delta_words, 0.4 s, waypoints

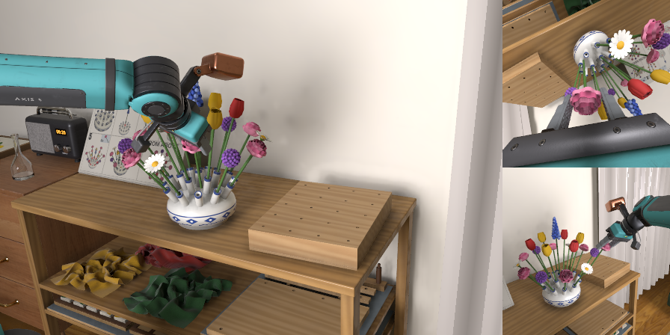R -135 305 1024, 16 67 72, -82 -32 48, 50. Base. Camera 570, -2 34 94, 100 6 0

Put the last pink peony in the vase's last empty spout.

R left 11 down 13 away 10 tipaway 1 close 9 B500500500
